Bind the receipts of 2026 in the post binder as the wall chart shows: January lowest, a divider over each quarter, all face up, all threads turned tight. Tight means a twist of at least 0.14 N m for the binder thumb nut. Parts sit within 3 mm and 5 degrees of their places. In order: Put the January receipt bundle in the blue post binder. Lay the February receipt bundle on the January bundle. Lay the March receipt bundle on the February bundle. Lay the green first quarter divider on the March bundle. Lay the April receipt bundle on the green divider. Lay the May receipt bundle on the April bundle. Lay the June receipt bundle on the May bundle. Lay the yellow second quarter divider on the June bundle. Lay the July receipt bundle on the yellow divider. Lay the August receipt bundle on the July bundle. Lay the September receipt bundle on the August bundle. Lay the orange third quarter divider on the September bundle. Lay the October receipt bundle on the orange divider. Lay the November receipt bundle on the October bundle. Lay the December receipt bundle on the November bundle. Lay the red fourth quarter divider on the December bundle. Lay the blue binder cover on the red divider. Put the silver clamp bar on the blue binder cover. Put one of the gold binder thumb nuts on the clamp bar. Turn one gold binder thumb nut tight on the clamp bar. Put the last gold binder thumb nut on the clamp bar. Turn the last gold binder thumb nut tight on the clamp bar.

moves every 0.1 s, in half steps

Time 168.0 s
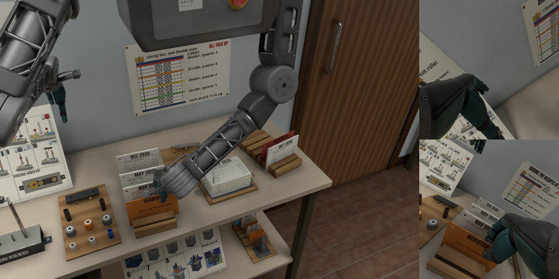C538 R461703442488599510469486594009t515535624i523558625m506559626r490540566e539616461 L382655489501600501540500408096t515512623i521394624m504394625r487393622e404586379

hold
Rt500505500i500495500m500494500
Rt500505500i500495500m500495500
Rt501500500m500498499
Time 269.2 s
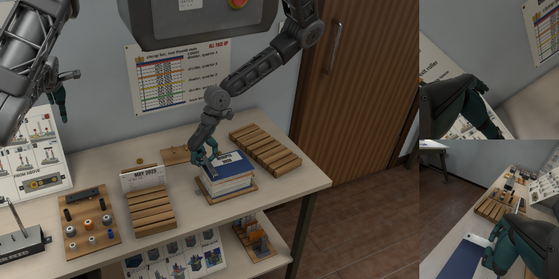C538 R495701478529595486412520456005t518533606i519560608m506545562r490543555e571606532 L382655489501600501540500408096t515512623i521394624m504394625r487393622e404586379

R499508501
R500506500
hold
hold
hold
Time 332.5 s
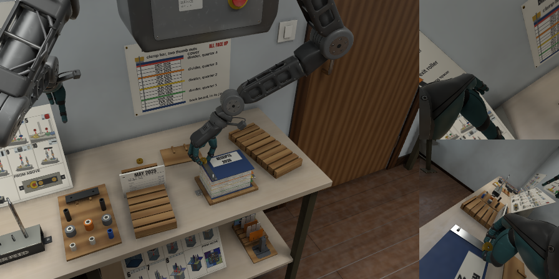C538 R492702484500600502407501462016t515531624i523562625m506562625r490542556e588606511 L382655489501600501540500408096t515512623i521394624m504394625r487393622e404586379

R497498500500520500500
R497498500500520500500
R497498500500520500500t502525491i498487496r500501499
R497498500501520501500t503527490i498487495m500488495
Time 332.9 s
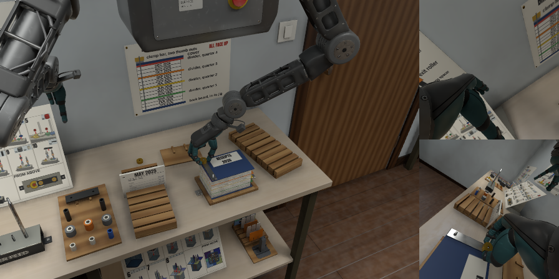C538 R492702484500600502403501475016t515531624i523561625m506562625r490543556e590606503 L382655489501600501540500408096t515512623i521394624m504394625r487393622e404586379

R496498502501520501500
R496498502500520500500t503530487i498485494m500486494
R496498502500520500500t504534485i497484494m499485493
R496498502500520500500
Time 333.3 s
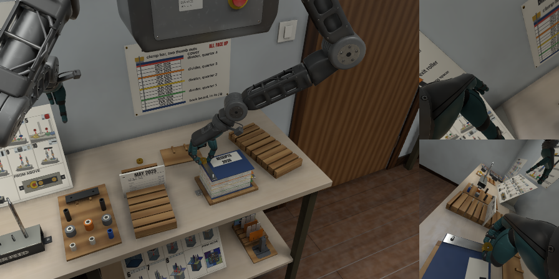C538 R492702484501600502401501489016t515530624i524561625m506562625r490543556e591606494 L382655489501600501540500408096t515512623i521394624m504394625r487393622e404586379

R496498502501520501500
R496498502501520501500
R496498502501520501500
R497498503500516500500
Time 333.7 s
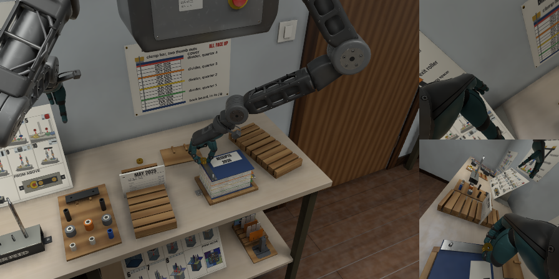C538 R492702484500600502400500501016t514530624i523561625m506562625r490543556e592605484 L382655489501600500540500408096t515512623i521394624m504394625r487393622e404586379

hold
hold
R497498503500498500500t504527490i499489496m500488495
Rt501509498i500496499m500496499
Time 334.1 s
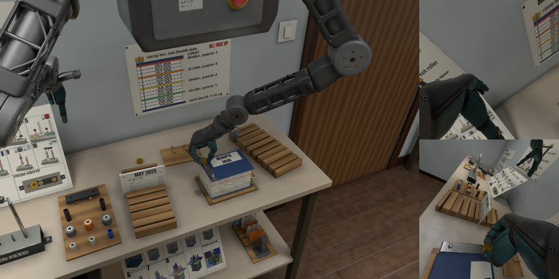C538 R492702484501600502400500504016t514530624i523560625m506562625r490543556e592605482 L382655489501600500540500408096t515512623i521394624m504394625r487393622e404586379

R497498503500498500500t500499500i500501500m500501500
Rt500497500i499503500m499503500
Rt500496500i499505500m500506500
Rt500496499i500507500m500506500r500498504
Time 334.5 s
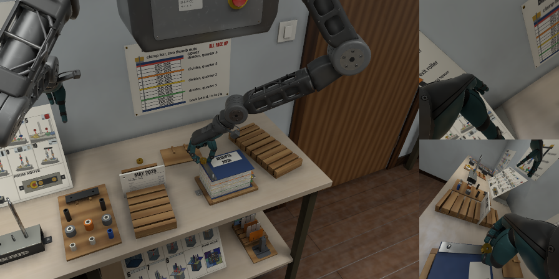C538 R491702484500600502400500504025t514525624i522565625m506566625r490543556e592605482 L382655489501600501540500408096t515512623i521394624m504394625r487393622e404586379

Ri501505500r500499505
Rt501499500r500499505
R500500500500490500500r500499506
R500500500500472500500t501501500r500499505
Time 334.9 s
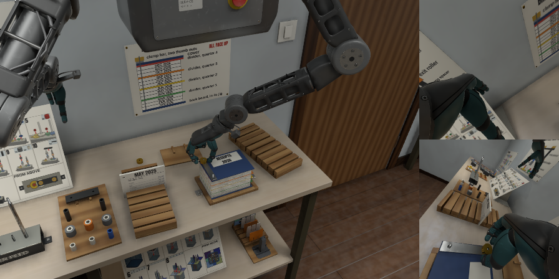C538 R491702484500600502400500499030t515524624i523568625m506569625r490541563e592605484 L382655489501600500540500408096t515512623i521394624m504394625r487393622e404586379

R501500501500462500500t500501500r500499504
R504502501500460500500
R504502498500460500500
R501502501500460500500r500500501
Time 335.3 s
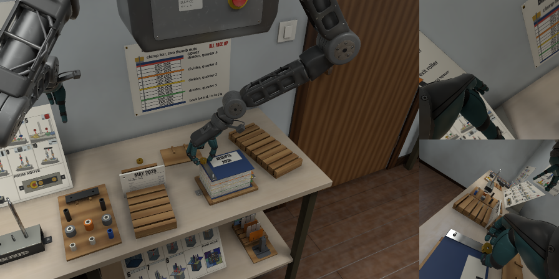C538 R491702484500600503403500474029t515524624i523568625m506569625r490540565e590606502 L382655489501600500540500408096t515512623i521394624m504394625r487393622e404586379

R501500501500460500500
R503500500499460499500
R503500500499460499500
R500500500500460500500
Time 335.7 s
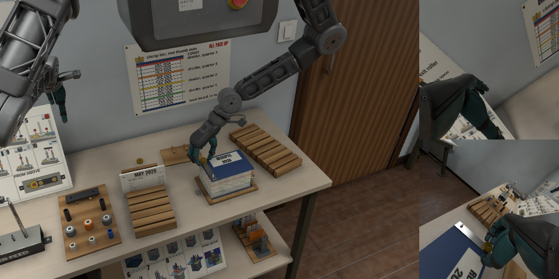C538 R492702484499600503416501445029t515524624i523568625m506569625r490540566e584605518 L382655489501600501540500408096t515512623i521394624m504394625r487393622e404586379

R499500499499460501500
R500500500499460499500
R500500503499470499500
R500500500500484500500
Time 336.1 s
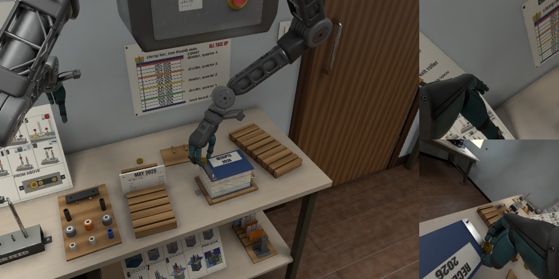C538 R491702484499600502432501427029t515524624i523568625m506569625r490540566e577604530 L381655489501600501540500408096t515512623i521394624m504394625r487393622e404586379

hold
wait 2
Rt500499500i500501500
Rt501505499i500498500m500497499r500500499
Rt500502500i500499500m500498500r500499500
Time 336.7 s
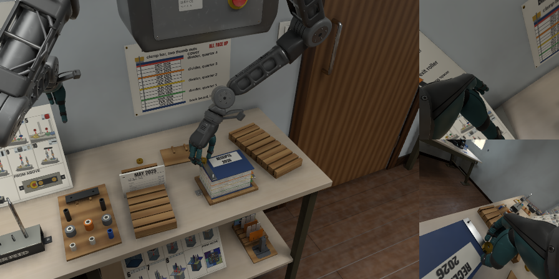C538 R491702484499600502432501426027t515526624i523568625m506568625r490540566e576604531 L382655489501600501540500408096t515512623i521394624m504394625r487393622e404586379

Rt501508499i500497500m500497499r500500499
Rt500499501i500500501m500500501r500500501
Rt500505499i500497499m500497499r500500499
Rt501514496i499493498m500493498r500500497
Rt503528489i498485495m500486494
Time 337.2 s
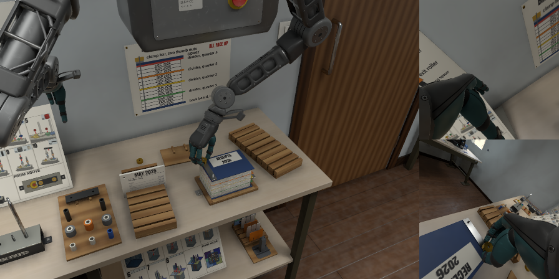C538 R491702484499600502432501427020t515530623i523565624m506565624r490540565e576604531 L382655489501600501540500408096t515512623i521394624m504394625r487393622e404586379

Rt503532486i498484495m500484493r500500497
Rt503530487r500500497
Rt503530487i498484495m499484493
Rr500500497
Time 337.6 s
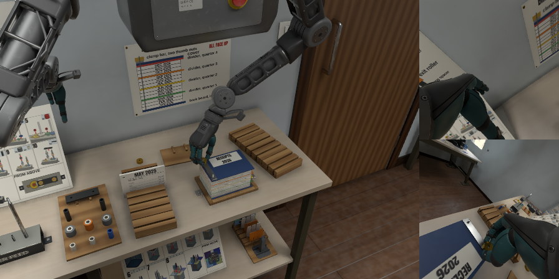C538 R491702484499600502432501427017t516532623i523563625m507564624r490540561e576604531 L382655489501600501540500408096t515512623i521394624m504394625r487393622e404586379

Rr500501497
hold
R500500500500508500500
R500500500500520500500t502531486r500501498
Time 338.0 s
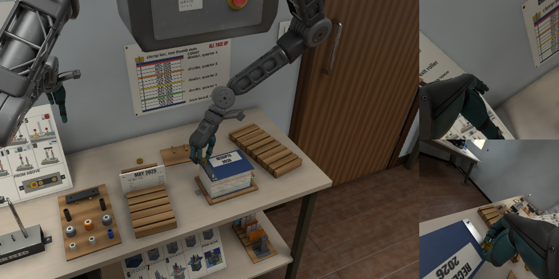C538 R491702484499600502432501427016t516532623i523563625m506563624r490541558e577604530 L382655489501600501540500408096t515512623i521394624m504394625r487393622e404586379

R500500500500528500500
R497500500500530500500
R497500500500530500500i498486495r500501499
R499498501500528500500
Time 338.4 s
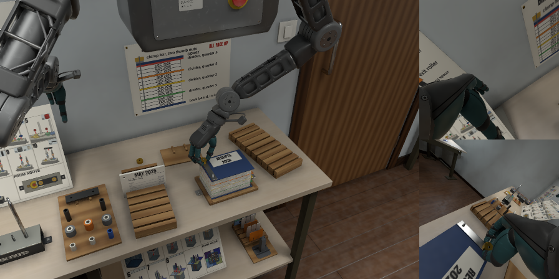C538 R492702484499600502418501443016t516532623i524562625m506564624r490542556e582605522 L382655489501600501540500408096t515512623i521394624m504394625r487393622e404586379

R499498501500524500500
R497498500500522500500
R497498500501520501500
R497498500501520501500
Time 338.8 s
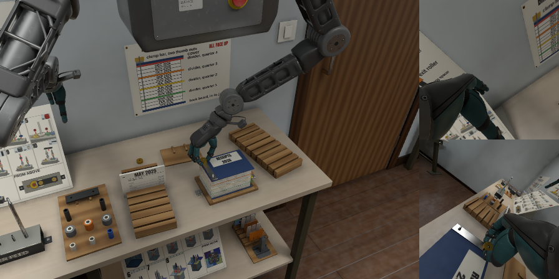C538 R492702484500600502410501457016t515532623i525562625m506564624r490543556e587605514 L382655489501600501540500408096t515512623i521394624m504394625r487393622e404586379

R496498502500520500500
R496498502500520500500
R496498502500520500500
R496498502501520501500
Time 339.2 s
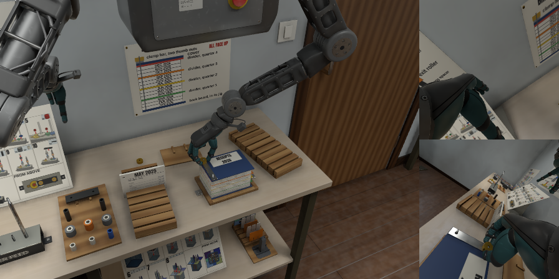C538 R492702484500600502405501470016t515532623i525562625m506563624r490543556e589606506 L382655489501600500540500408096t515512623i521394624m504394625r487393622e404586379

R496498502501520501500
R496498502501520501500
R496498502500520500500
R494498503500520500500t505531486
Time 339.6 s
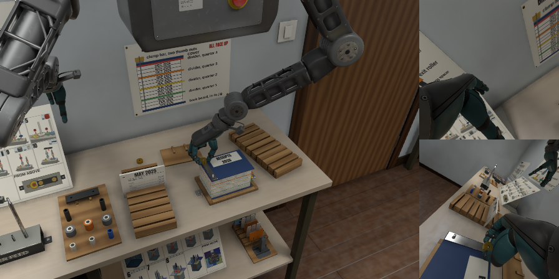C538 R492702484500600502402501482016t515532623i525562625m506563624r490543556e591606497 L382655489501600501540500408096t515512623i521394624m504394625r487393622e404586379

R494498503500520500500
R494498503501520501500
R494498503501520501500
R494498503501520501500
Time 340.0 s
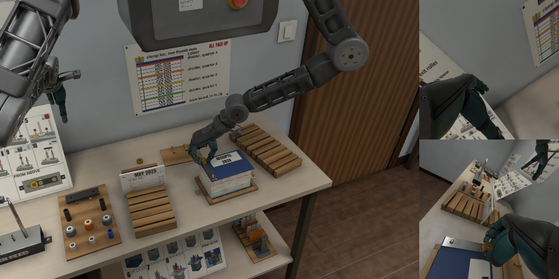C538 R492702484501600502400501498016t515532623i525562625m506563624r490543556e592605487 L382655489501600500540500408096t515512623i521394624m504394625r487393622e404586379

R494498503500516500500
hold
hold
hold
hold
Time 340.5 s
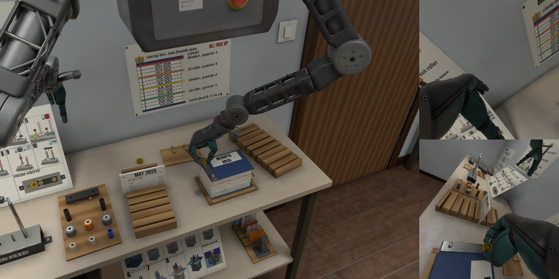C538 R492702484501600502400501505016t515532623i525561624m506563624r490543556e592605482 L382655489501600500540500408096t515512623i521394624m504394625r487393622e404586379

hold
hold
R499500501
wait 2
Rt506532485
R499500501
hold
